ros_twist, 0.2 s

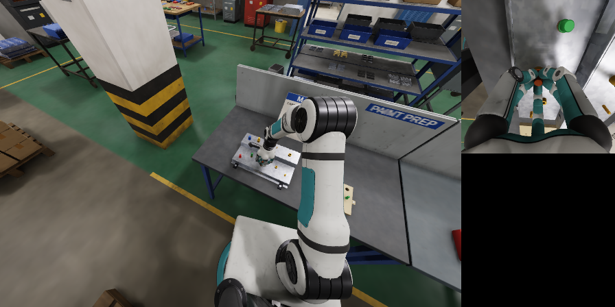R 567 134 63, -2 2 -100, 45 -90 -3, 13, tips 0 -14 147, 14 -5 147, 9 12 147, -9 11 148, -14 -4 147. Base. Camera 15 205 866, 57 14 -81, 24 -97 0

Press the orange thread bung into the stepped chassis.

twist: {linear: {x: 0.002, y: -0.003, z: 0.033}, angular: {x: 0.00, y: 0.00, z: 0.00}}
gripper: {position: 0.013}
thumb: {thumb_x: 0.000, thumb_y: -0.006, thumb_z: 0.003}
index: {index_x: 0.005, index_y: 0.000, index_z: 0.000}
middle: {middle_x: 0.006, middle_y: 0.004, middle_z: 0.000}
ring: {ring_x: 0.000, ring_y: 0.005, ring_z: -0.002}
little: {little_x: 0.000, little_y: 0.000, little_z: 0.000}
cmd_vel: {linear: {x: 0.000, y: 0.000}, angular: {z: 0.00}}
